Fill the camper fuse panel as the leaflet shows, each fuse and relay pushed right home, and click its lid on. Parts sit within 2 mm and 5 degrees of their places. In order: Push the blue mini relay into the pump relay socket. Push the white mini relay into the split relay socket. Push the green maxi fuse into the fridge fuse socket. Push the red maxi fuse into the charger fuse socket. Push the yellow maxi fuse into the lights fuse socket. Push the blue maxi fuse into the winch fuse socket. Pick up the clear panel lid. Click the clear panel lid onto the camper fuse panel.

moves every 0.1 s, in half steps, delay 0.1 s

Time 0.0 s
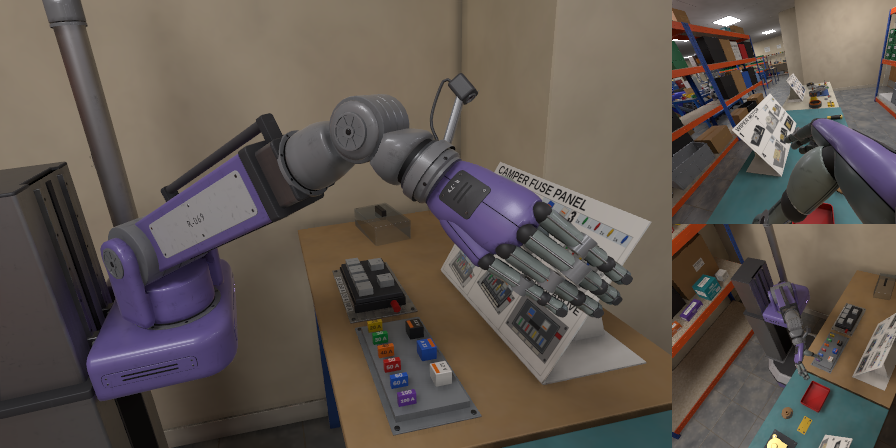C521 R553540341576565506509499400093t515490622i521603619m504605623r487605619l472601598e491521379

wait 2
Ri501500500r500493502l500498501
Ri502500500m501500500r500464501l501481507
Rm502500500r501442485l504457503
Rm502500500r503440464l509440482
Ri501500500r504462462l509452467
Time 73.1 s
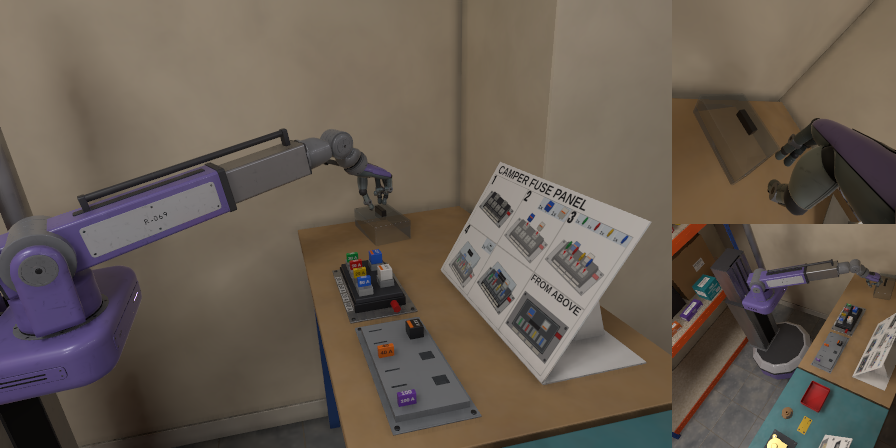C521 R524590540509600501580492560027t515526622i524568623m507569623r492531578l482532570e478545503

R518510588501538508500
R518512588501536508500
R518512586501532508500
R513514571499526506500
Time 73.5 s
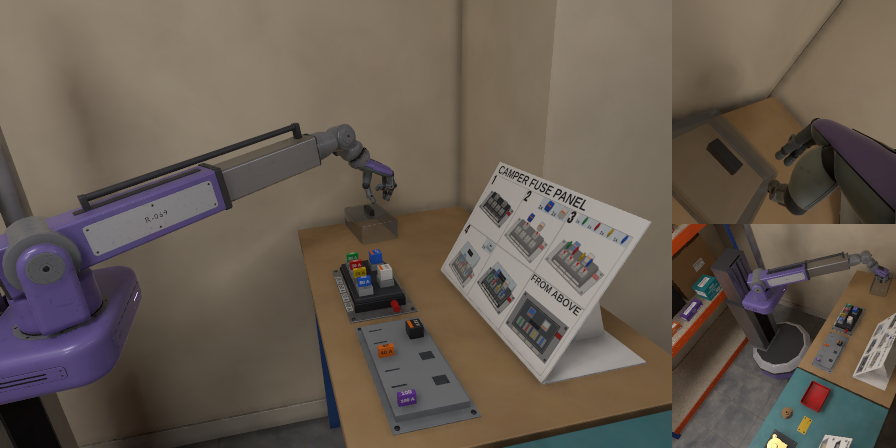C521 R528593558502600500593498537027t515526622i524568623m507569623r492531578l482532570e483546525

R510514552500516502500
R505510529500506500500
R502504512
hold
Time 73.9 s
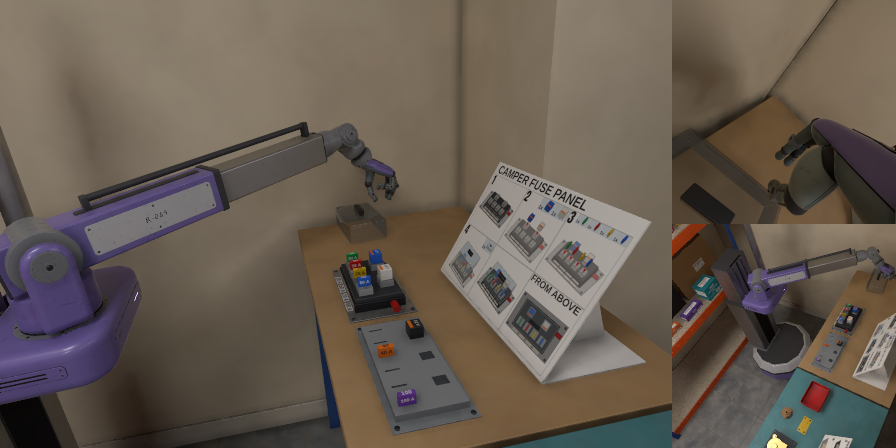C521 R531596568500600500596500527027t515526622i524568623m507569623r492531578l482532570e486547540

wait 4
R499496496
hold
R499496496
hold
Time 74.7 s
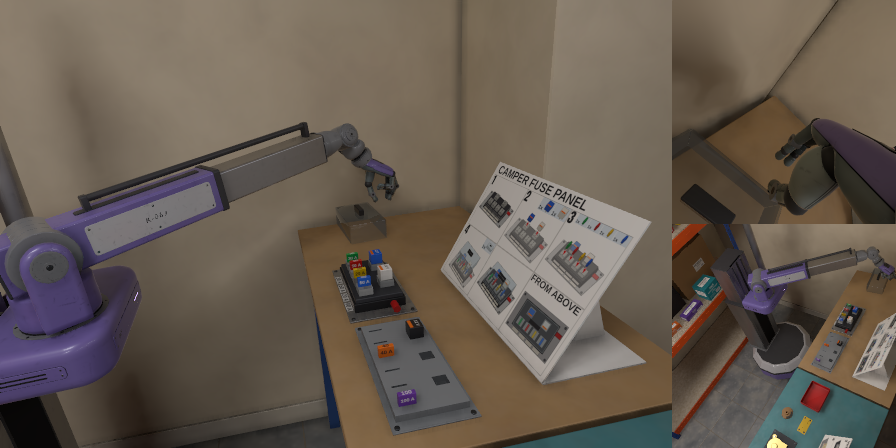C521 R531596568500600500596500527027t515526622i524568623m507569623r492531578l482532570e486548540

hold
R475498506500502500500
R451502514500504500500
R431506523502506500500
R425512524502508500500
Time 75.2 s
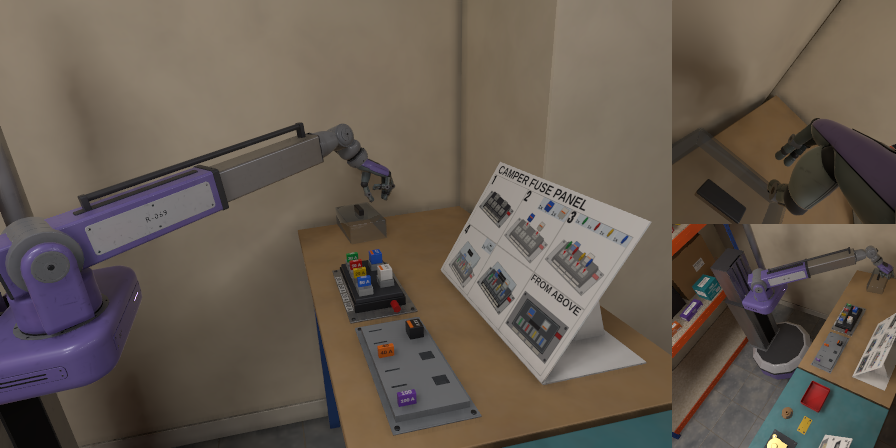C521 R526596570500600500597500526027t515527622i524568623m507569623r492531578l482532570e482548542

R434518522500506500500
R451524516500504500500
R474528508
R489530502t500503500i500495500m500499500
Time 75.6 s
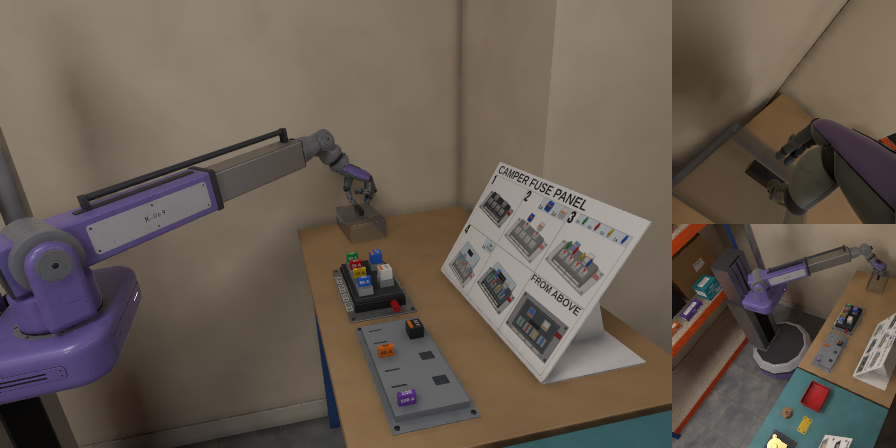C521 R513600575500600500598500522027t515527622i524568623m507569623r492531578l482532570e470552546

R498524498t500506500i500492499m500495500
R500516498i500492499
Rt500505500i500495499m500495500
Rt500504500i500501500m500495500
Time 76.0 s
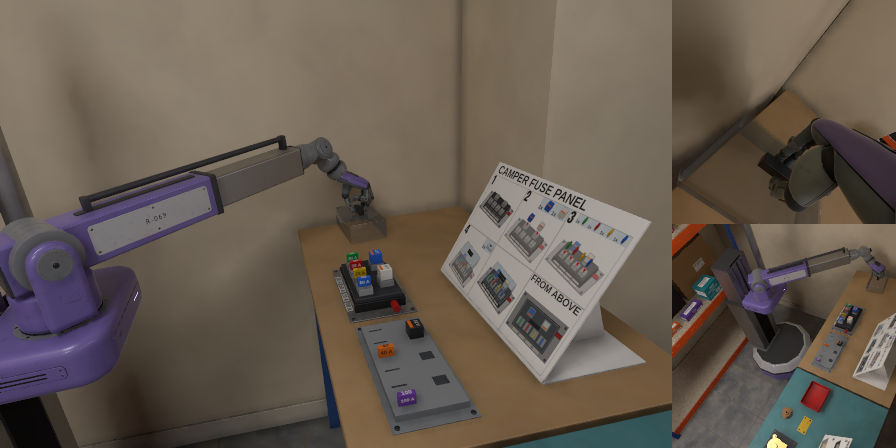C521 R512606575500600500598500522017t515531622i524562623m507565623r492531578l482532570e469556546

Rt500499500m500495500
Rm500495500
Rt501506498i499499500m499498499r500500499
Rt501513496i499495499m499497498r500499496l501500497
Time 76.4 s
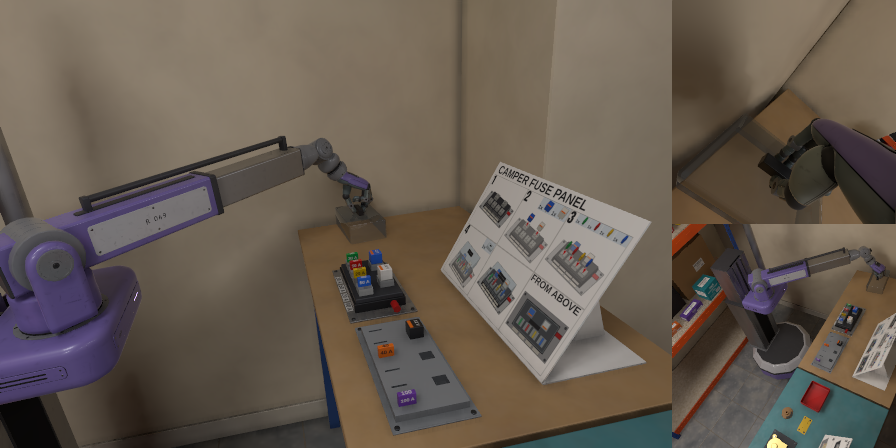C521 R512606575500600500598500522016t515531622i524563623m507560623r492531578l482532570e469557546

Rt502518494i499493499m499495497l501499496
Rt502515495m500493497r500499496l502499496
Ri499493499m500492497r500499496l501499496
R498494498t501514495m500491496r500499496l501499496
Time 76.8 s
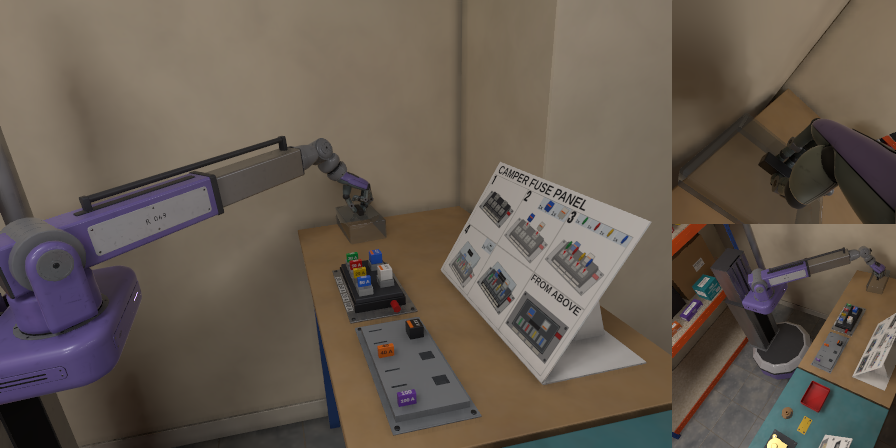C521 R512606575500600500598500522012t515535622i523561623m506561623r492530575l483531566e469557546

R498490498r500499496l501499496
R498478489r500499496l501500496
R500462478m499492497r500499496
R500448453r500499496l500500498
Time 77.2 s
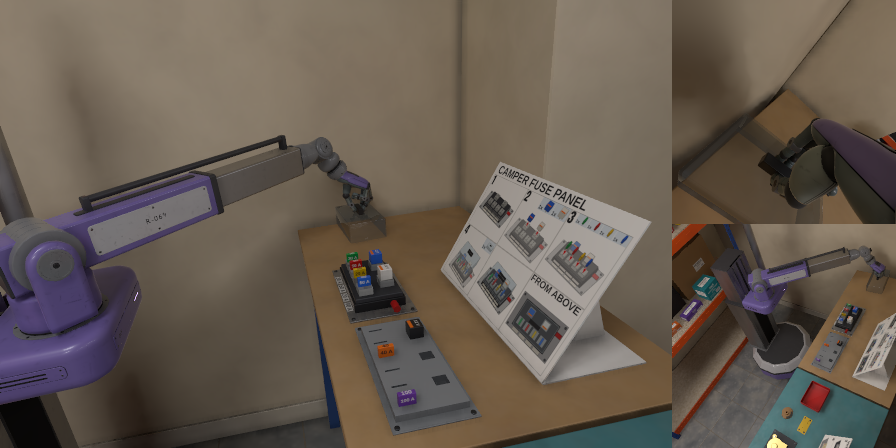C521 R512604574500600500598500522011t515534622i523561622m507561623r492529570l484530560e468553545

R500442427500502500500r500499496l500500498
R499444405
R499450392500502500500
R500458391500502500500r500500497l500501499
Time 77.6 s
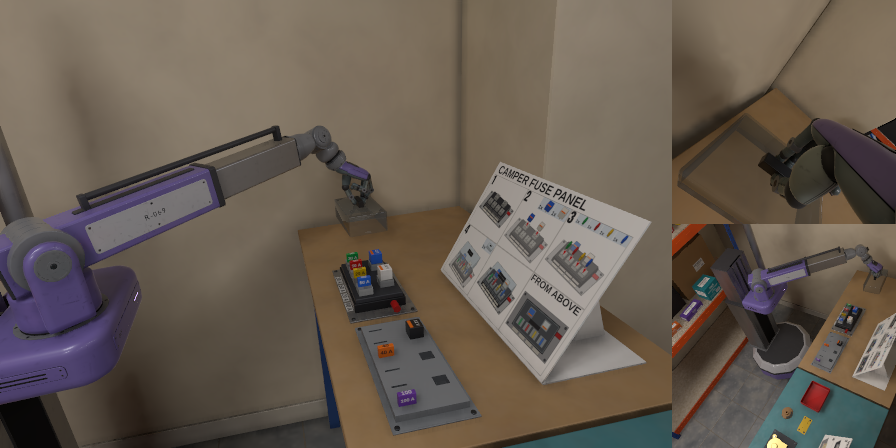C521 R512594561500600500598500521011t515534622i523561622m506561623r492528567l484530558e468546534

R500462387
R501466385500502500500
R500470387500504500500
R501472385498504500500
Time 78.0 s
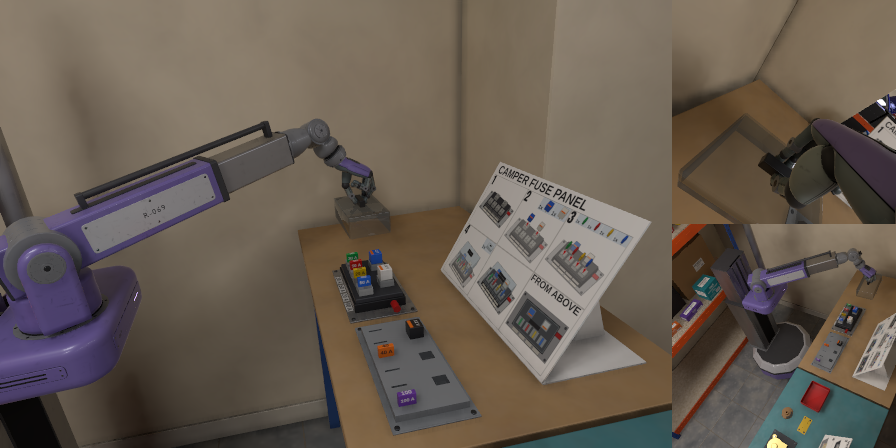C521 R512587539500600501598500520011t515534622i523561622m506561623r492528565l483531556e466541513

R501474385
R501478383498502500500
R501480385
R501482385500504500500
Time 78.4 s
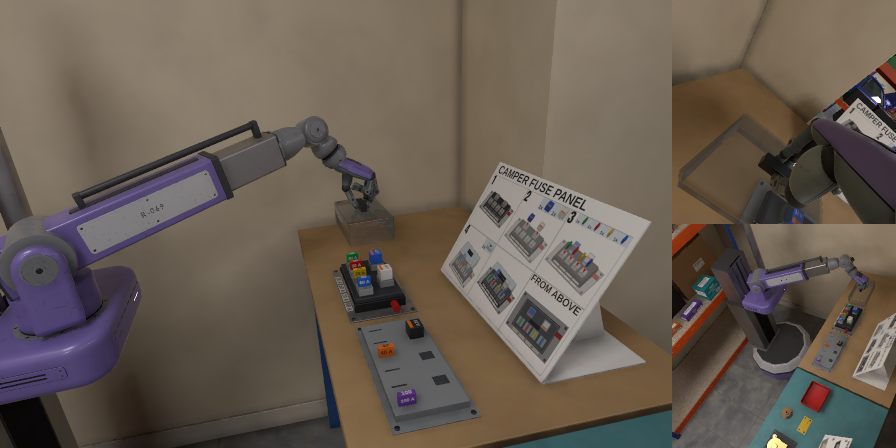C521 R512582515500600501598499518011t515534622i523561622m506561623r492528565l483531556e464537493

R499488384
R500494387
R501502397498502500500
R501510419
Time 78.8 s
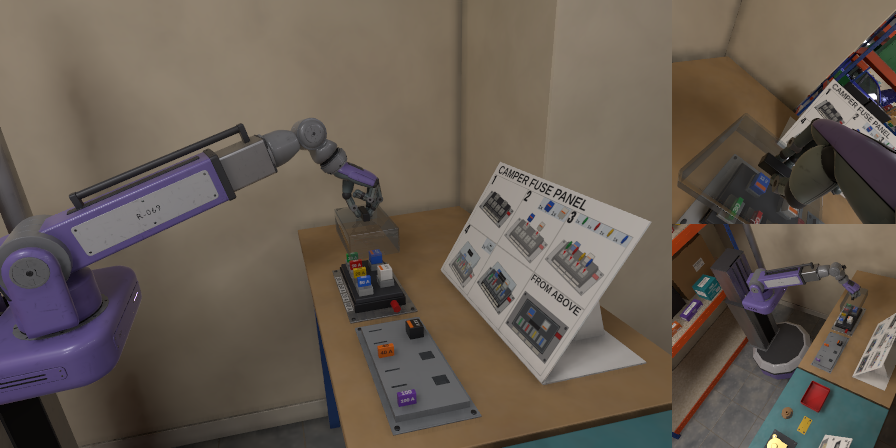C521 R512580492500600501599499516011t515534622i523561622m506561623r492528565l483531556e463536473

R499520445
R499518469
hold
R499500496
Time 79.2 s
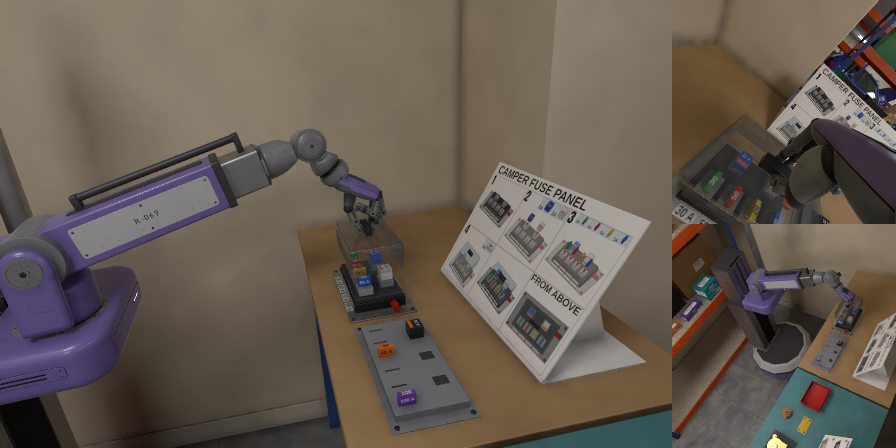C521 R512583479501600501599499516011t515534622i523561622m506561623r492528565l483531556e462539463

hold
hold
hold
hold
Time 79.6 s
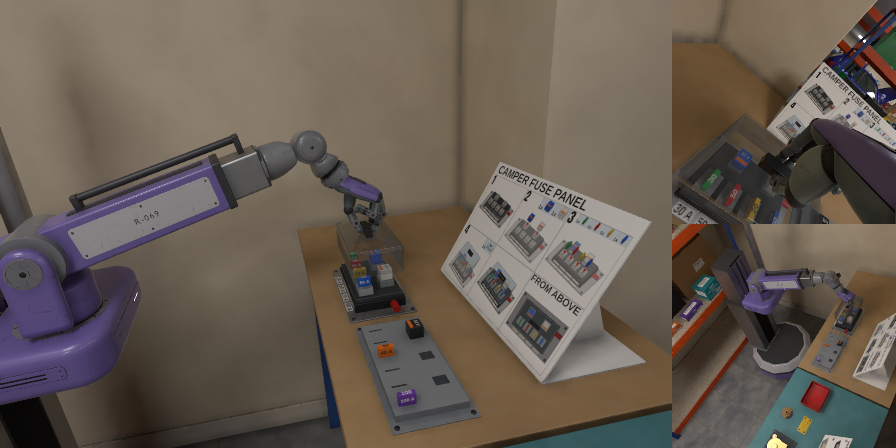C521 R513584479501600500599499516011t515534622i523561622m506561623r492528565l483531556e462539463

R500498500
hold
hold
R498498498
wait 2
R496516497502500498500
R494538497
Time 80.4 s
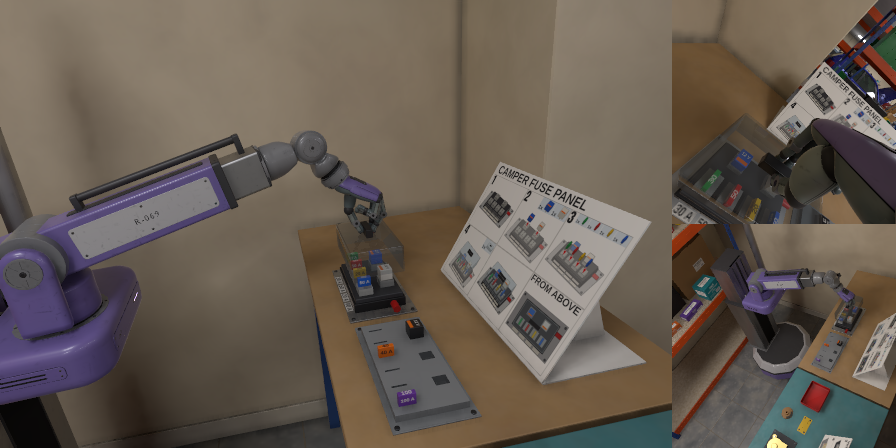C521 R513584479501600500599499516011t515534622i523561622m506561623r492528565l483531556e462540463

R494548497
R498546498
R498536498
R498528498
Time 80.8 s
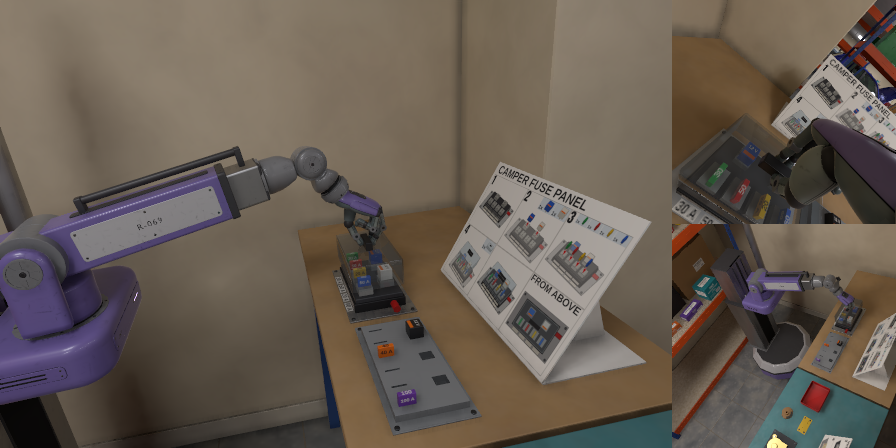C521 R512593479501600501599499516011t515534622i523561622m506561623r492528565l483531556e461547462

R498518498
R500516498
hold
R498502498
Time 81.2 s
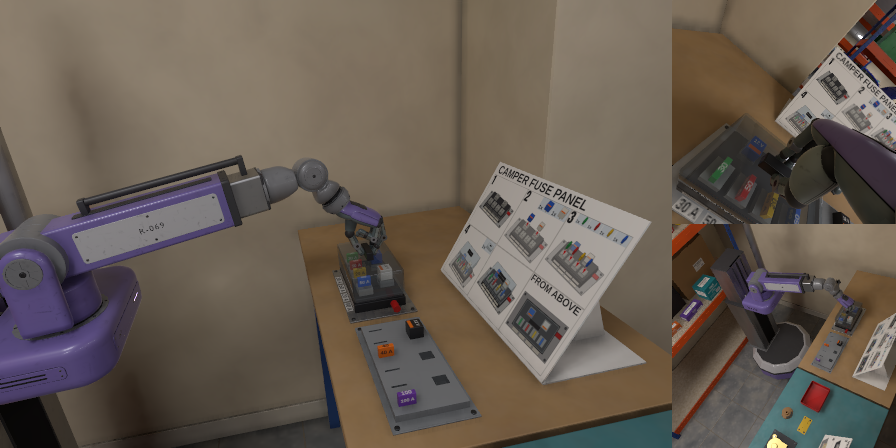C521 R512598479501600501599499516011t515534622i523561622m506561623r492528565l483531556e461551462

hold
hold
R498502498t501516493i499493498m499490495r500501499
R498506498t502521491i499490497m499487494
R498510498500502500500t502521491i498489497r500501498
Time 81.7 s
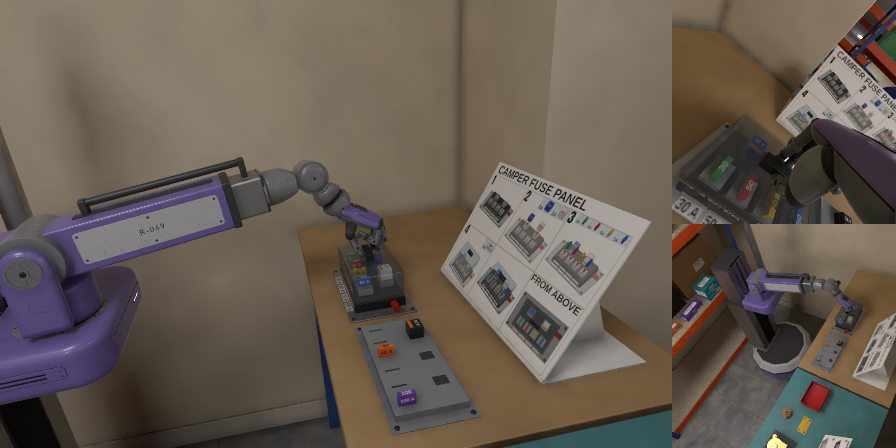C521 R512599479501600501599499516011t515535622i523561623m506561623r492528565l483531556e461552462

R498514498
R498518498
R498518498m500487494
Rt503522490i499489497m500488495
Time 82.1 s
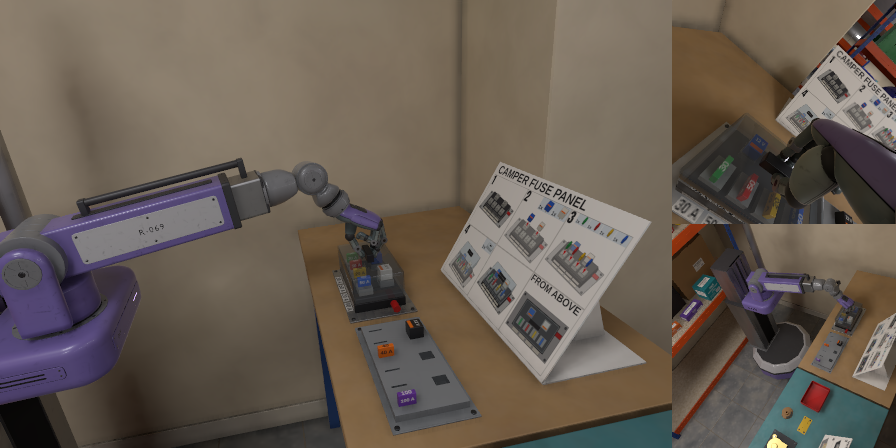C521 R512600479502600501599498515010t515536621i523561623m506561623r492529564l483531556e461553463

R498514498
R498508498
R498500498
R498494498
R498490498
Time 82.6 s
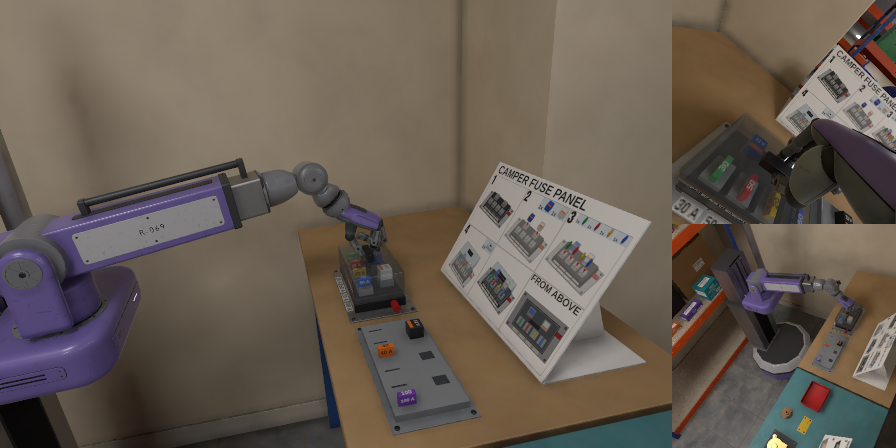C521 R512600479502600501599498515011t515536621i523561623m507561623r492529564l483531556e461552463

R498488498
R498488498
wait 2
R498492498t501512496i499494499m499494498r500500499
R498496498t500499500i500499500m500500499r500500501
Ri500501500m500501500r499500500
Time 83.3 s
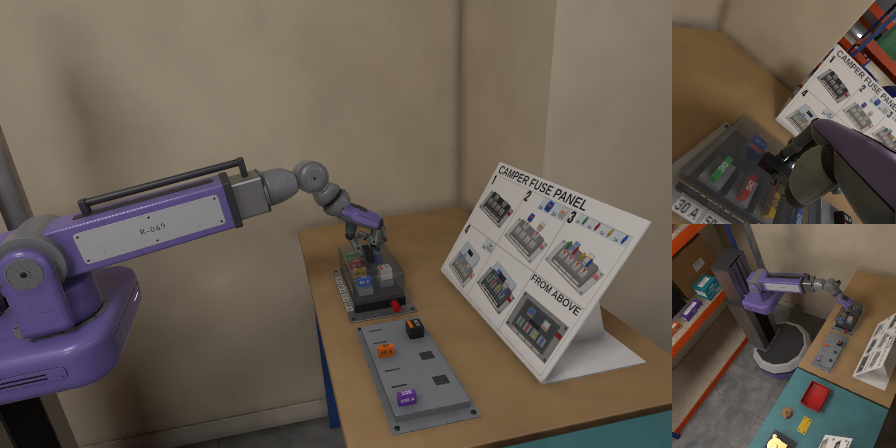C521 R512599479501600501599499515011t515535622i523561623m507562623r492529564l483531556e461552463

Rr500500499
Rt500500499i500501500m500501500r500500499
R498496500m500499500
R498488500t500497500i500503500m500503500
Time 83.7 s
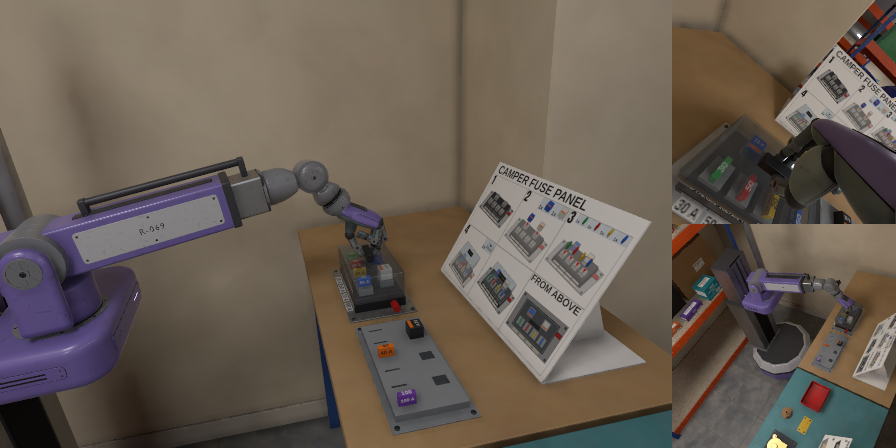C521 R512599479501600501599499515015t515533622i524563623m507563623r492529564l483531556e461552463

R498480498i500502500m500501500r500500502l500500502
R496466497t500495501i500505500m500505500r500500503
R494454497498500498500t500493501i500507500m500507500r499501506l500500508
R492440499499500494500t500490500i500510500m499509499l500499508
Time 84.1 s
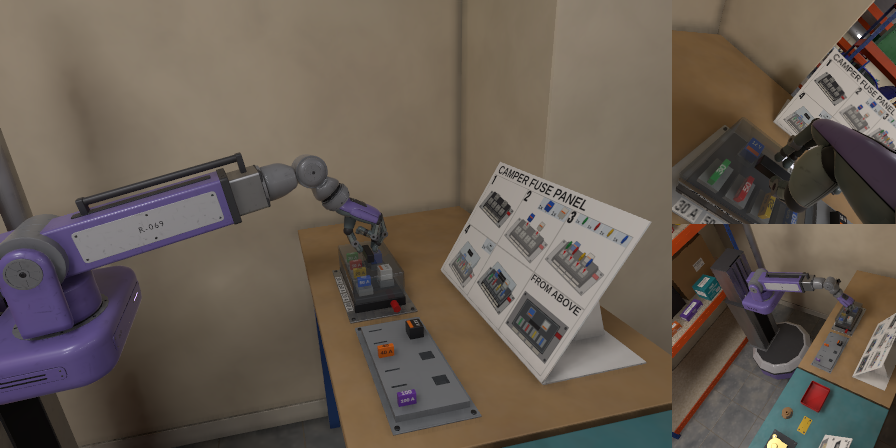C521 R512595479501600501599499515021t515530622i524566623m507566623r493529566l483531557e461549463

R490432496502500490500t500489500i500510500m499509499r499503506l499501508
R487428496502500488500i500506500r499502505
R485432495502500488500t500496500r500501503l500502504
R485444495502500488500r500500502
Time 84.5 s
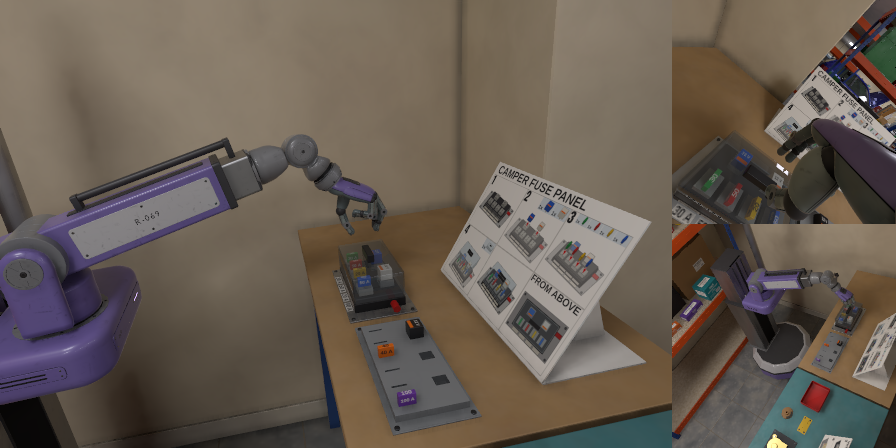C521 R510582479507600501599493515043t515519622i524577623m506577623r491531574l482531566e457540462

R488458496502500490500r500500502l500501502
R492476497r500500502l500500502
Rl500500502
hold
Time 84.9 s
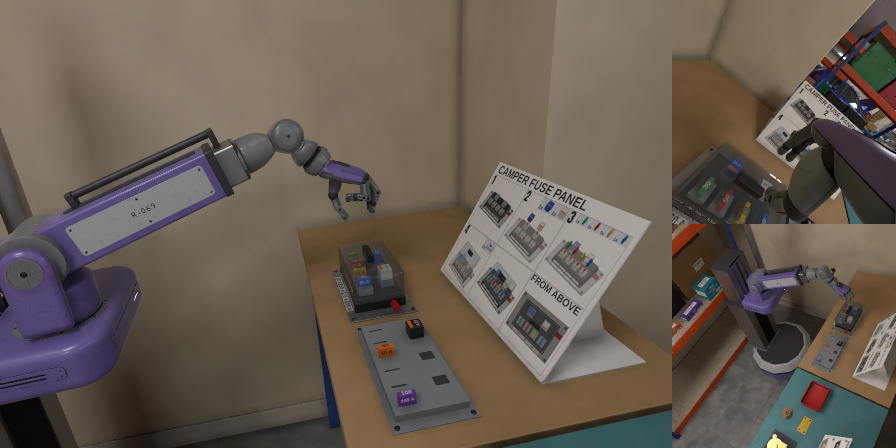C521 R508573478514599502598486515045t515518622i524578623m506577623r491531577l482532569e452534462

Rl500500501
hold
hold
hold
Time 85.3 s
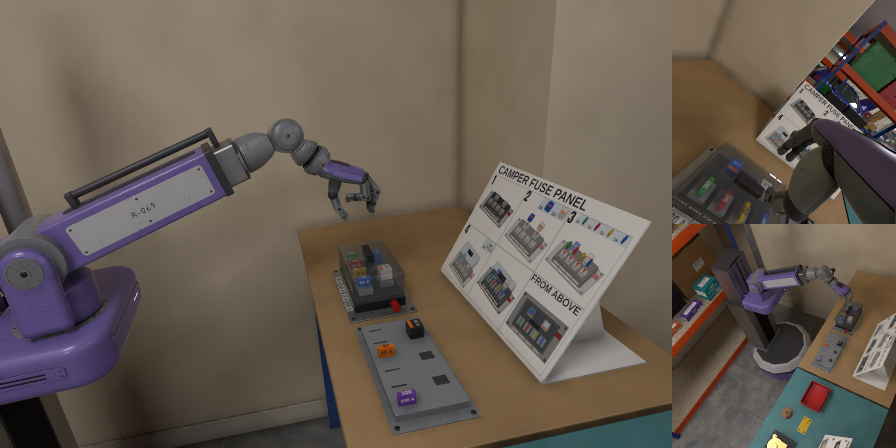C521 R508573478514599502598486515045t515517622i524578623m506577623r491531578l482532570e452534461

hold
hold
hold
hold
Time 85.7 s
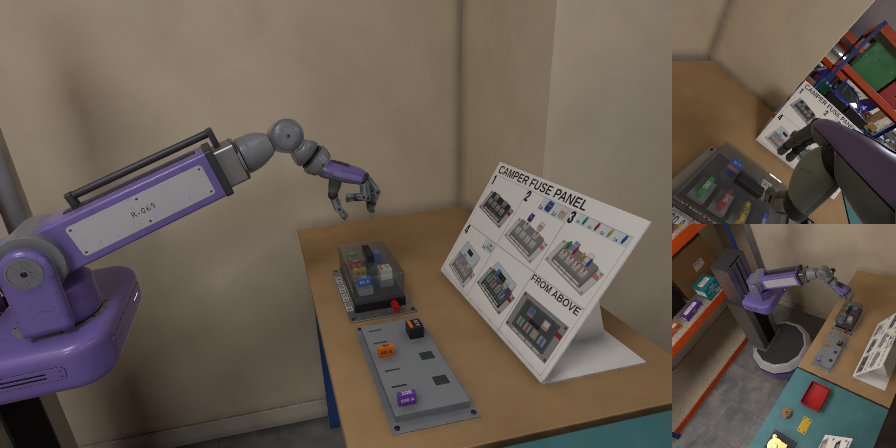C521 R508573478514599502598486515045t515517622i524578623m506577623r491531578l481532570e452534461

done
